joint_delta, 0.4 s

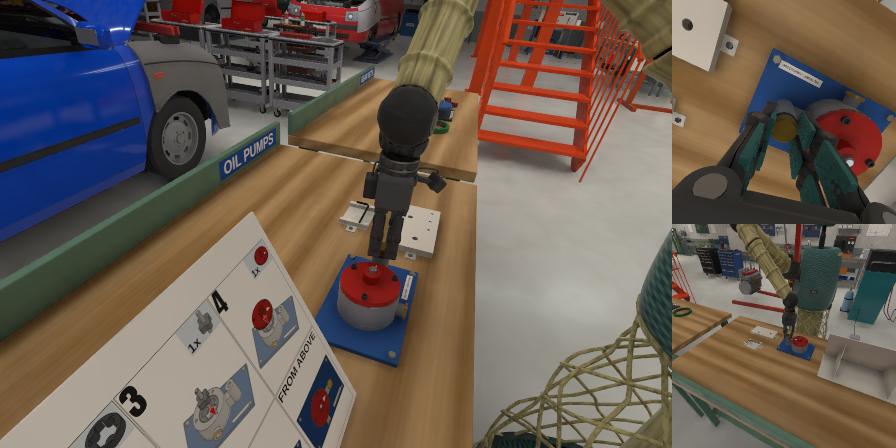R joints 132 25 34 124 -70 -44 -108, 593 -115 97, 0 1 -100, 3 100 1, 25. Torso joints 674. Base. Camera 633 423 477, 8 -83 -55, -99 -14 8

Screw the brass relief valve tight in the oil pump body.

R545427433498591576965490 T499 B500500500
